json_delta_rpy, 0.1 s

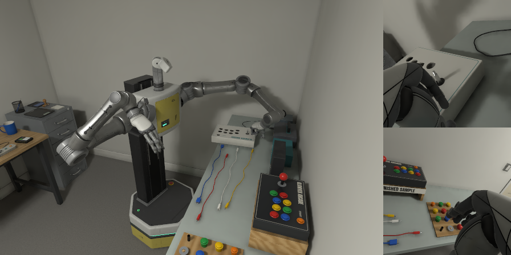R 381 -381 333, 18 18 -97, 94 -33 12, 104, tips 9 -10 133, 25 112 135, 7 113 135, -11 113 131. L 584 398 73, 6 21 -97, 98 -21 2, 10, tips 17 -32 122, 18 -69 124, 7 -47 80, -11 -43 71. Base. Camera 1080 -1024 904, -53 71 -47, 80 60 -1

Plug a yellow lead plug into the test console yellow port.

{"left": {"position": {"x": 1.3, "y": -14.8, "z": -2.2}, "rotation": {"roll": -0.3, "pitch": 0.2, "yaw": 3.8}}}
